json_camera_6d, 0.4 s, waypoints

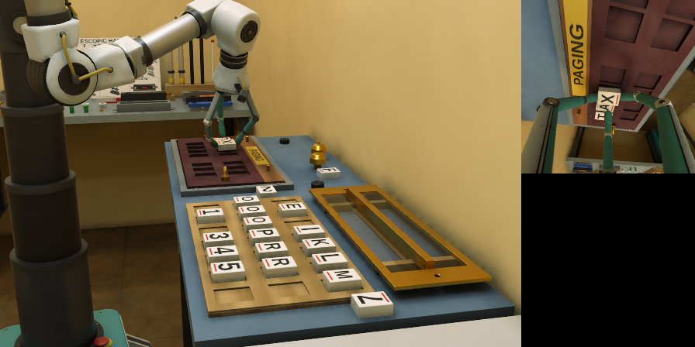R -84 -83 1366, -13 76 63, -97 -21 6, 39, tips 0 -28 199, 26 16 199, -16 9 197. Base. Camera 360, 0 -96 -29
{"arm": {"position": [-0.084, -0.083, 1.366], "rotation": [-0.183, 0.610, -0.771, -0.975, -0.213, 0.063], "gripper": 0.039, "thumb": [0.000, -0.028, 0.199], "index": [0.026, 0.016, 0.199], "middle": [-0.016, 0.009, 0.197]}, "base": [0.000, 0.000, 0.000]}

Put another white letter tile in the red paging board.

{"arm": {"position": [-0.082, -0.081, 1.365], "rotation": [-0.231, 0.607, -0.760, -0.967, -0.229, 0.111], "gripper": 0.023, "thumb": [0.000, -0.023, 0.198], "index": [0.020, 0.008, 0.197], "middle": [-0.017, 0.010, 0.197]}, "base": [0.000, 0.000, 0.000]}
